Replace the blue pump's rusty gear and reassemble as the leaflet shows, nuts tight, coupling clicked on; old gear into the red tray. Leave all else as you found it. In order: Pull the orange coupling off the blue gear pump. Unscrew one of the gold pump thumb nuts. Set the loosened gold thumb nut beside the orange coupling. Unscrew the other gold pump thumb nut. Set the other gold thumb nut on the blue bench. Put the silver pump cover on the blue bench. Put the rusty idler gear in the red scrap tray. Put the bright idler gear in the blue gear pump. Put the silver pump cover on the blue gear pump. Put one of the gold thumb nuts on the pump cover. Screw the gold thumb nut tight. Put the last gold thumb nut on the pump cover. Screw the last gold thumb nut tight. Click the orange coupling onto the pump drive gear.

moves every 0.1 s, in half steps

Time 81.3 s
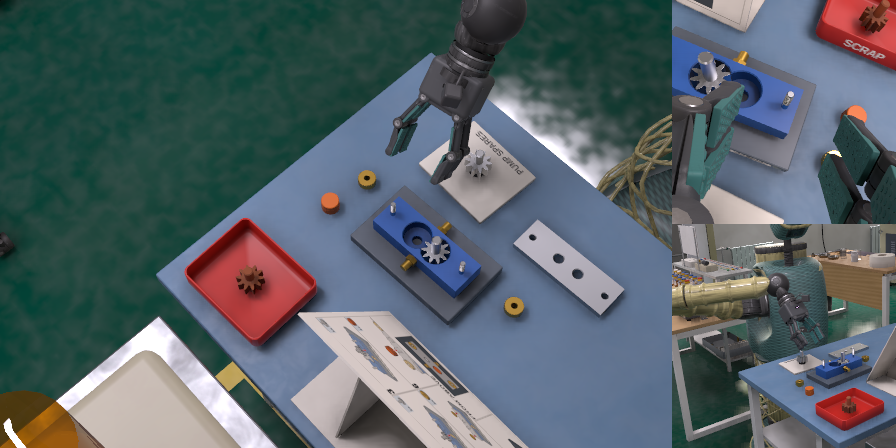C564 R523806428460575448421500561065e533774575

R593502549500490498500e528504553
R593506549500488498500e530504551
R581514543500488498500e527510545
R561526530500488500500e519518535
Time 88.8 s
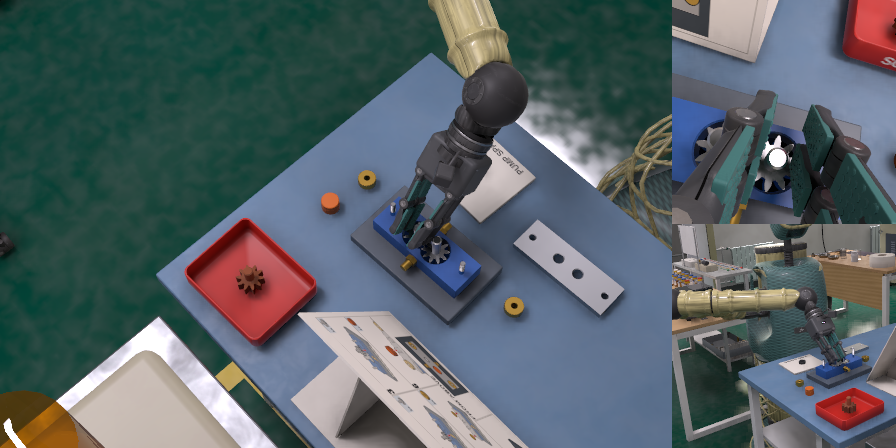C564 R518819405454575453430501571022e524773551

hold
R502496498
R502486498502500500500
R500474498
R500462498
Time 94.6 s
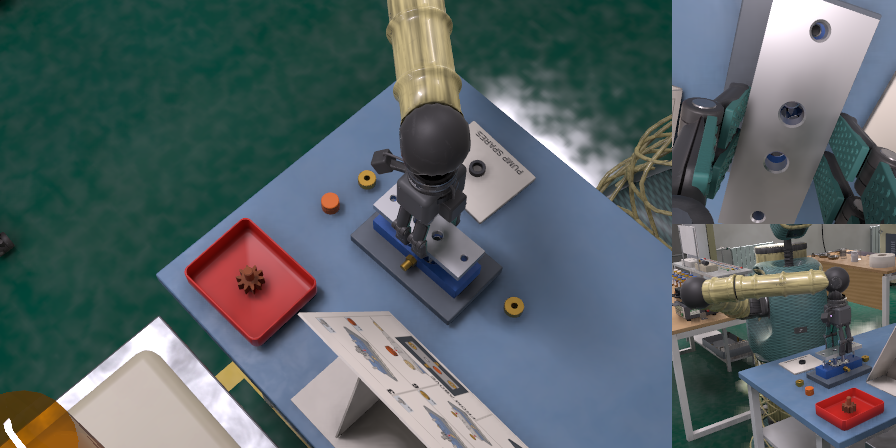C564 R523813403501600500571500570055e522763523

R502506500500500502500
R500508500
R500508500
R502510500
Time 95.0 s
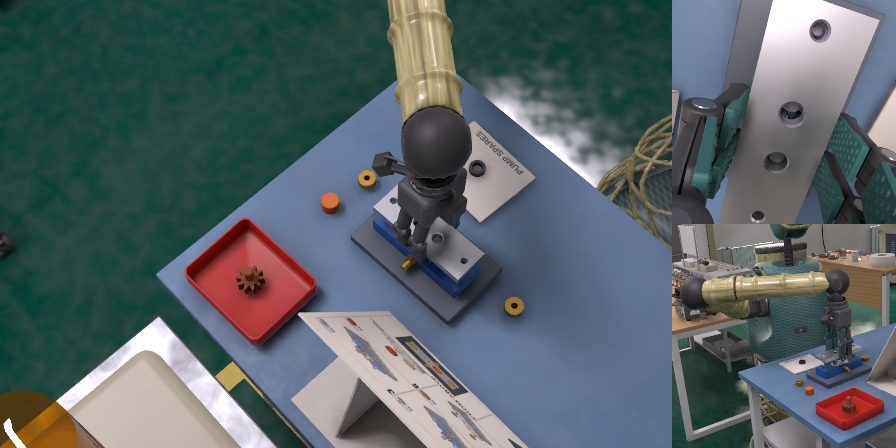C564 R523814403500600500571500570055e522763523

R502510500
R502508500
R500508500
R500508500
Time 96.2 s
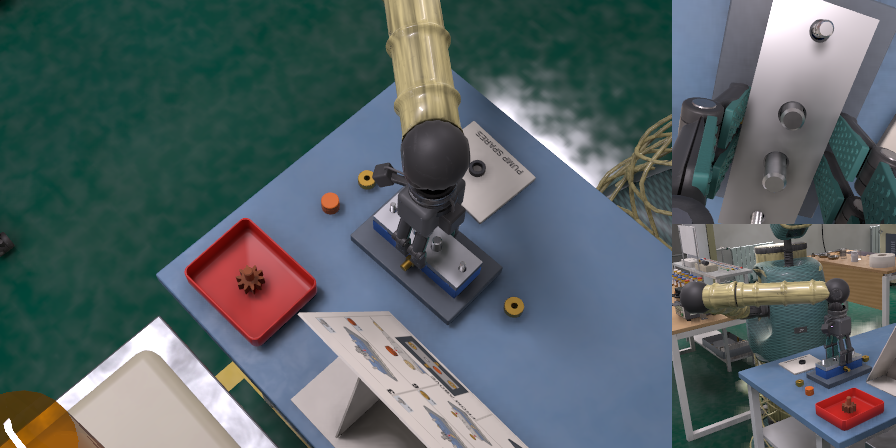C564 R523822403500600500571500570055e521767523

R502506500
R502506498
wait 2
R500498500500500500500
hold
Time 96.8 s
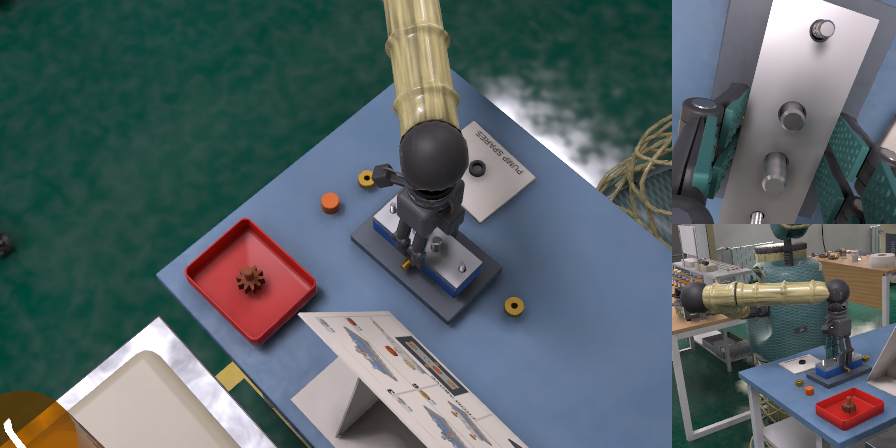C564 R523822403500600500571500570055e521767523

hold
hold
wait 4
R500500500500500500512
hold
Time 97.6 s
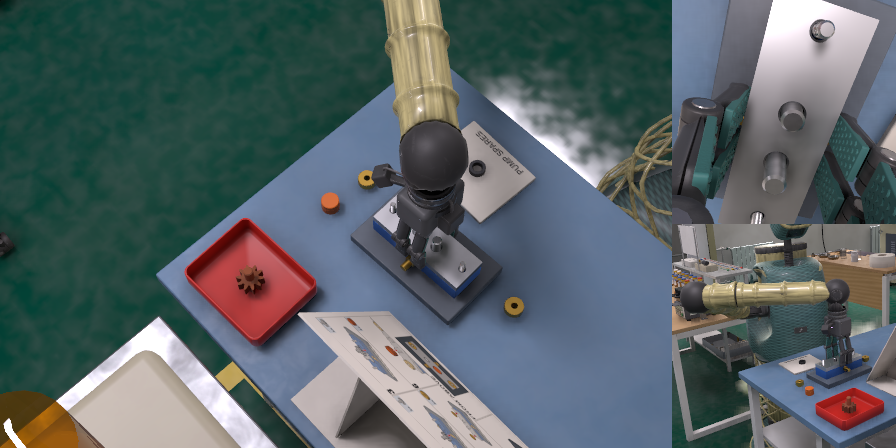C564 R523822403500600500571500570060e521767523

hold
hold
R502496500
R502484498
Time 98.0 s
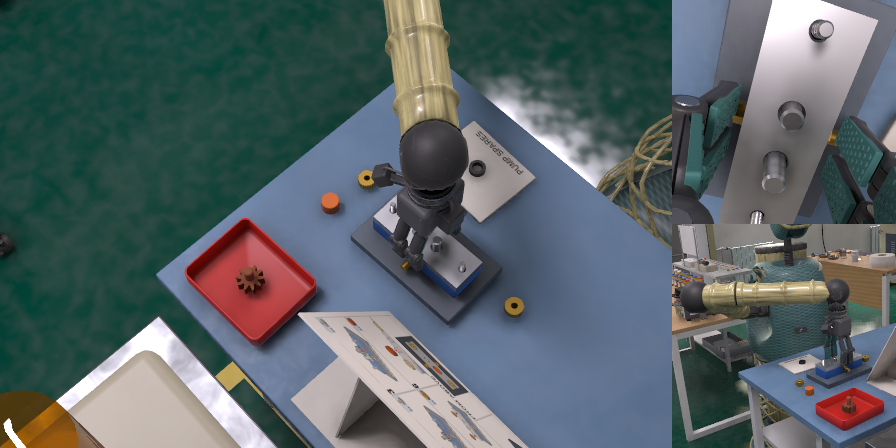C564 R523822403500600500571500570068e521767523

R506468494500496502492
R523448483500474500500e507480482
R543438469500450500500e505484466
R561454454500444500500e504486450
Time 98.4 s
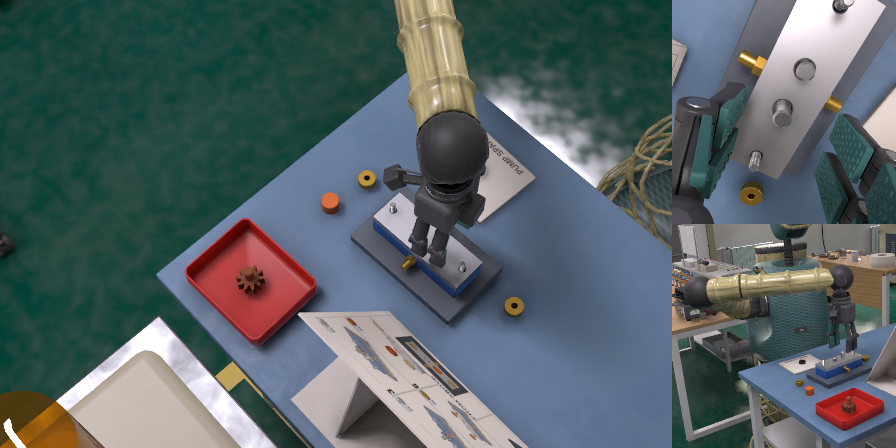C564 R529811398500600500551500586060e522763520

R576476444500446500500e502494438
R584496439500448500500e502500430
R582514441500446500500e502508430
R574536446500442500500e496526436
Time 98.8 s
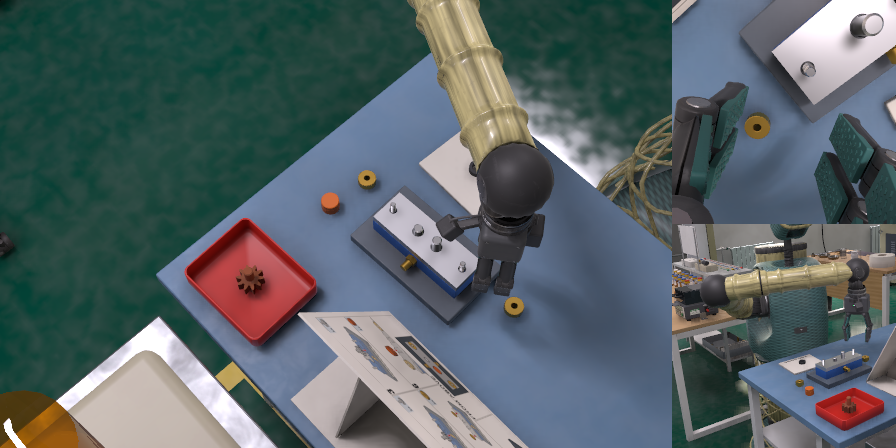C564 R547811386499600500513500599060e523762505

R559556456500442498500
R535564473498452498500
R518558489498464500500e490536486
R506532498500480500500e492526496
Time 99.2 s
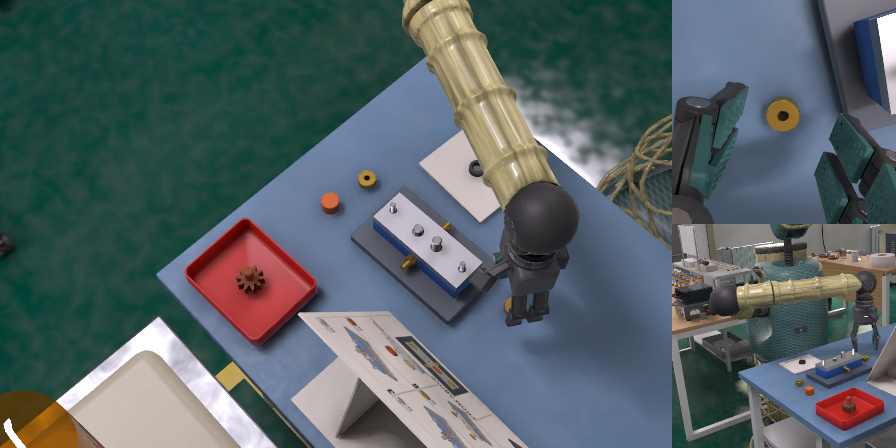C564 R554824381500600500480500598060e521770497

hold
R500500500
hold
R500504500498502500478
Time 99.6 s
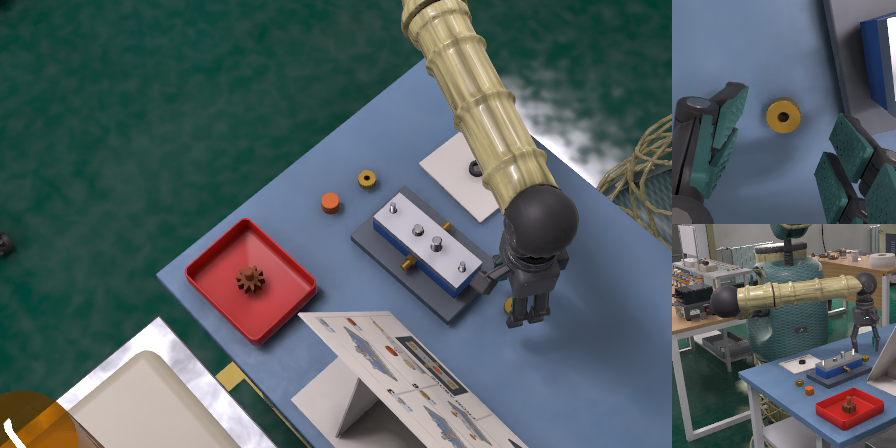C564 R554824381500600500479500598060e521771496

R500520500
R502536500500500500500
R502542500e494524496
R502536500
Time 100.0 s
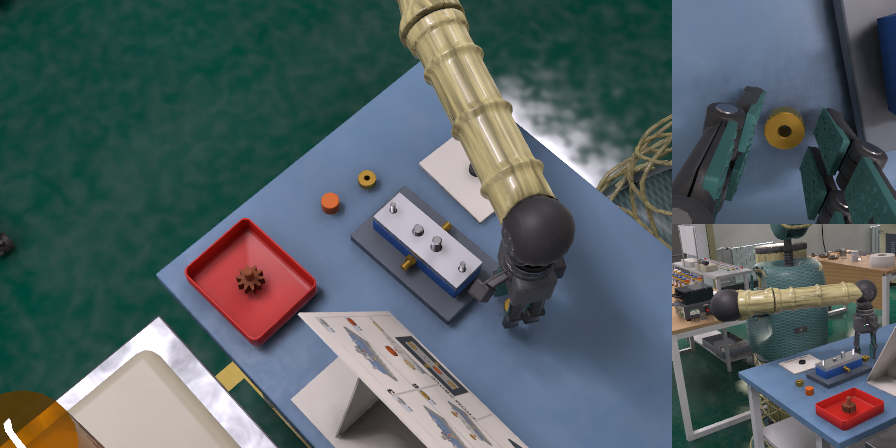C564 R554832380500600500479500598038e520775496

R500524500
R502510500
R502504500
hold
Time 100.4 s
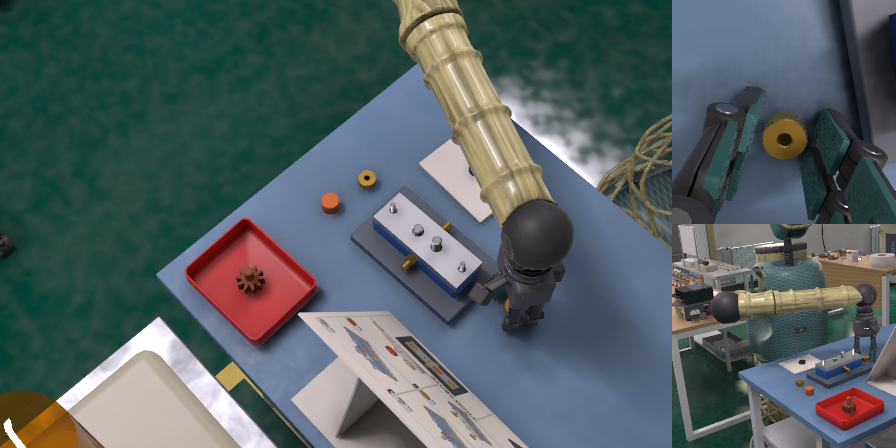C564 R554834381500600500479500598038e520776496

R500500500500500500478
hold
hold
hold
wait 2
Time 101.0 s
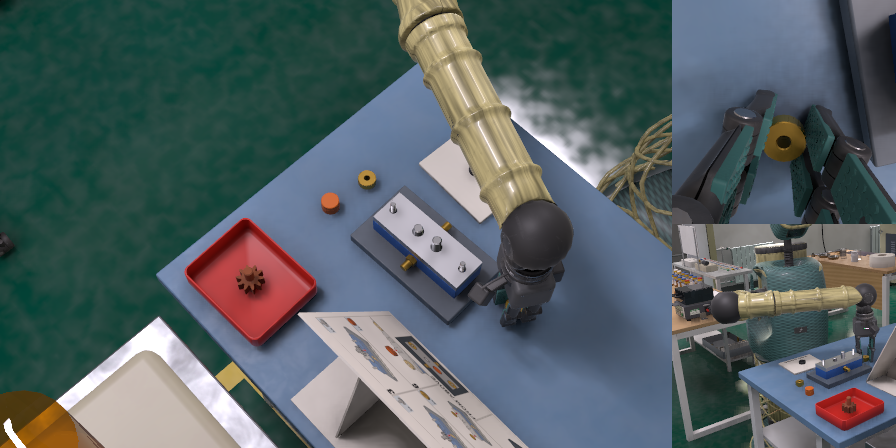C564 R554834381500600500479500598023e520776496

R500488500
R500472500500496500500
R500446500500478500500e504484502
R496426502500456500500e504484504
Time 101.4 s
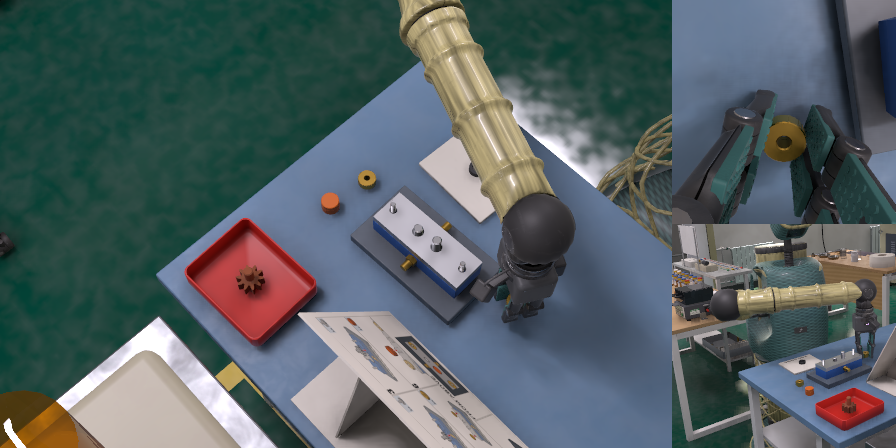C564 R554830381500600500476500597023e520774497

R484414507500436500500e504480510
R468412515500424500500e501486518
R447428526500420500500e497498528
R431450536500420500500e493512538
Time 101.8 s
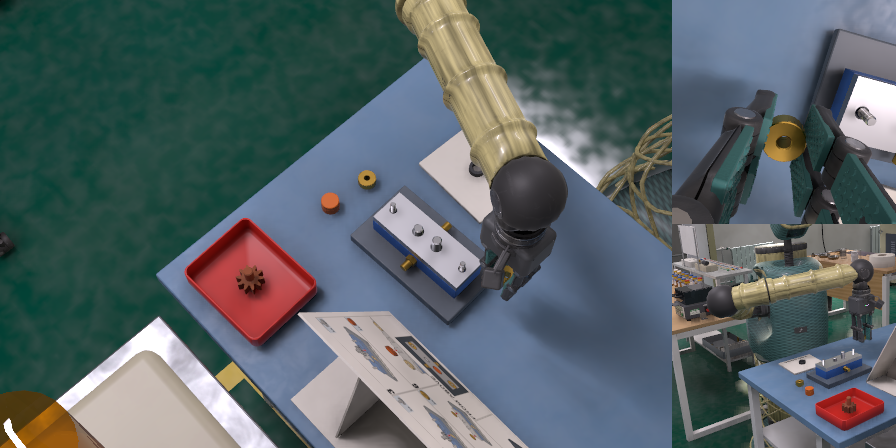C564 R549812383500600500432501573022e520771501

R431472538500432500500e491518540
R441490532500450502500e493516532
R467498517502474502500e495510518
Re498504504
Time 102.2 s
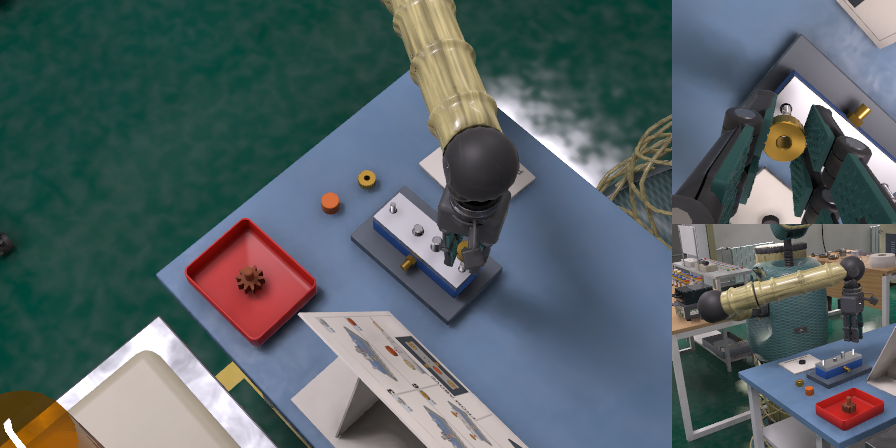C564 R535807391501600500407501536022e519775508

hold
R502500498500500500500
R500502500
R500512500
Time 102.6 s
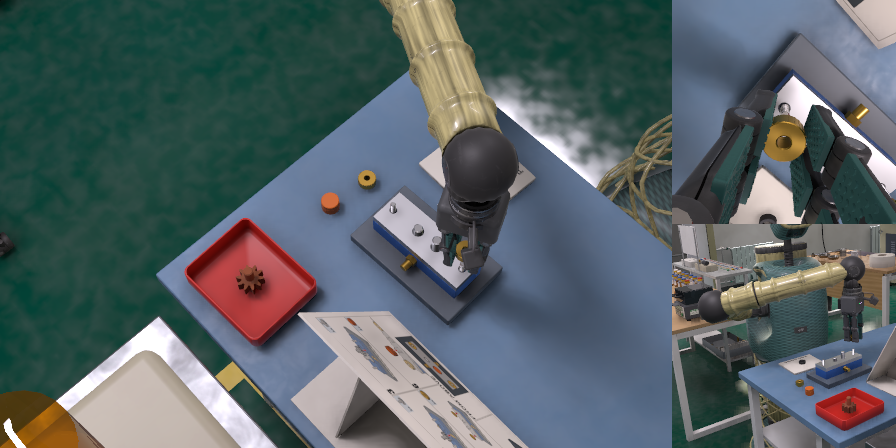C564 R535807390500600500406500535022e519775507

R500524500
R500530500500498500500
R500530502
R502528500
